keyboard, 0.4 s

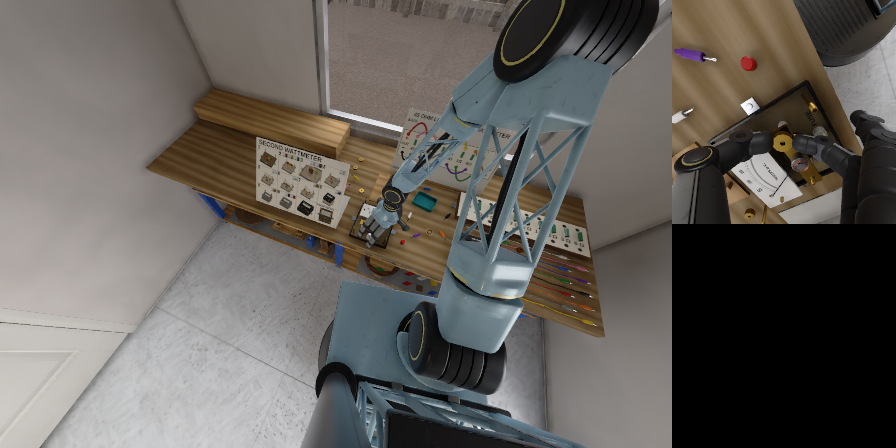R 201 852 460, 0 100 1, -84 0 -54, 21, tips 0 -25 158, 30 95 176, 0 20 160, -30 94 176. Base. Camera 1663, 0 87 49, 100 0 0

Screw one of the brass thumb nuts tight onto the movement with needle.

> d4 r2 w6 q18 z6 thumb 0 -3 0 middle 0 4 0
